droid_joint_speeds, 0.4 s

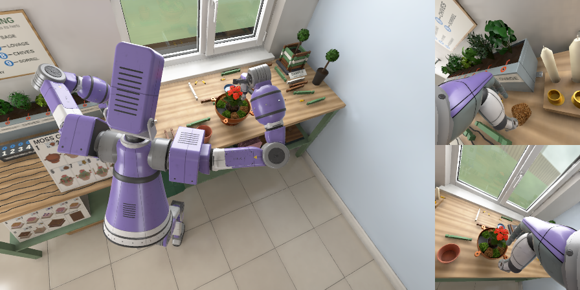R joints 5 97 56 110 98 -86 19, 422 -371 1221, 0 0 -100, 99 14 0, 22, tips 15 21 124, 15 73 125, 6 43 74, -10 40 66. L joints -40 134 31 114 66 -77 143, 445 339 883, -7 2 -100, -30 -95 0, 33, tips 15 -14 124, 15 -80 125, 7 -44 74, -10 -40 66. Torso joints 439. Base. Camera -337 -278 1947, 54 -1 -84, 11 -99 9

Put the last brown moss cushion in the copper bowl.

[0.04, 0.01, 0.01, -0.01, 0.02, -0.03, 0.00, 0.77, 0.000, 0.000, 0.000, 0.000, 0.000, 0.000, 0.000, 0.000, 0.000, 0.000, 0.000, 0.000, -0.37, 0.12, 0.10, -0.28, -0.14, 0.13, 0.07, 0.66, 0.000, 0.000, 0.000, 0.000, 0.000, 0.000, 0.000, 0.000, 0.000, 0.000, 0.000, 0.000, -0.010, 0.000, 0.000, 0.000]
